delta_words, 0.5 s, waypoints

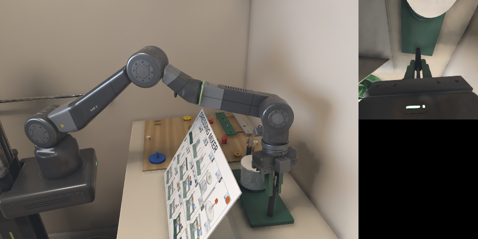R 240 517 572, 4 99 -13, 95 0 31, 17. Base. Camera 632, -2 44 90, 100 5 0

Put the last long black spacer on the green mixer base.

R down 6 tipaway 0 close 5 B500500500
